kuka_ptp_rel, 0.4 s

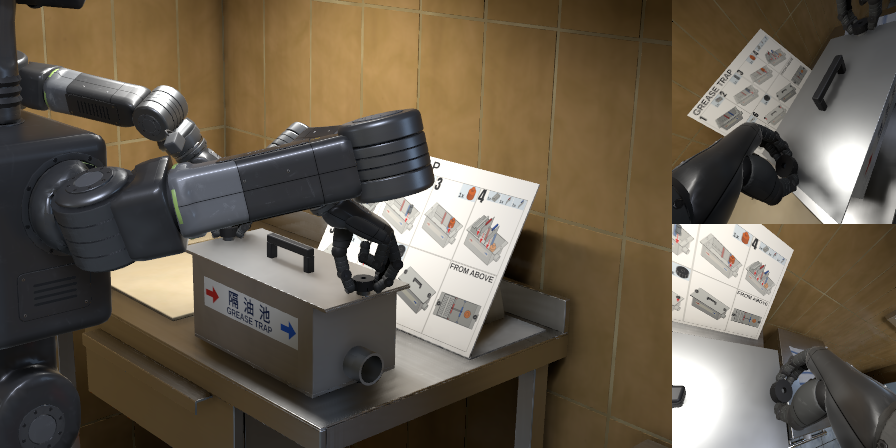R joints 111 43 -111 121 64 -89 110, 450 -195 171, -1 1 -100, 86 -52 -1, 26, tips 8 26 124, 24 67 126, 6 67 125, -10 43 56, -22 42 51. L joints 105 53 -104 118 72 -53 41, 455 143 171, 0 1 -100, -85 53 1, 23, tips 18 -28 124, 24 -67 125, 5 -65 125, -10 -43 56, -22 -42 51. Torso joints 326. Base. Camera -600 -1310 723, 64 71 -29, 75 -66 1

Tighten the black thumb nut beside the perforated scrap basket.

R: PTP_REL {A1 0.03, A2 1.04, A3 0.04, A4 0.62, A5 -0.86, A6 1.83, A7 -3.12}
R: GRIP(36.6)
R: SET_thumb({thumb_x 1.3, thumb_y -6.6, thumb_z 0.0})
R: SET_index({index_x 0.2, index_y 5.7, index_z 0.1})
R: SET_middle({middle_x -0.1, middle_y 7.4, middle_z 0.2})
R: SET_little({little_x 0.2, little_y -0.7, little_z 1.3})
L: PTP_REL {A1 0.02, A2 0.02, A3 0.01, A4 0.06, A5 -0.03, A6 -0.03, A7 0.05}
L: GRIP(7.9)
L: SET_thumb({thumb_x -0.2, thumb_y 1.0, thumb_z 1.0})
